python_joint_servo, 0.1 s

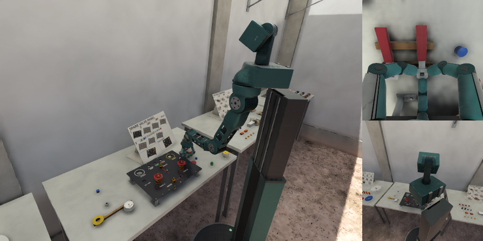R joints 57 16 71 -15 -50 -156, 309 -394 15, 0 0 -100, -25 97 0, 21, tips 0 -20 136, 16 9 136, -16 9 136. Torso joints 796. Base. Camera 395 870 899, -2 -91 -42, -100 1 4
arm.servo_j([0.994, 0.282, 1.243, -0.269, -0.871, -2.719])
arm.gripper.move(0.021)
arm.move_thumb(0.000, -0.020, 0.136)
arm.move_index(0.016, 0.009, 0.136)
arm.move_middle(-0.016, 0.009, 0.136)
torso.move(0.796)
base.move(0.000, 0.000, 0.000)

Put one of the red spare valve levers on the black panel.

arm.servo_j([0.995, 0.274, 1.304, -0.258, -0.924, -2.737])
arm.gripper.move(0.006)
arm.move_thumb(0.000, -0.015, 0.134)
arm.move_index(0.009, 0.005, 0.132)
arm.move_middle(-0.010, 0.006, 0.133)
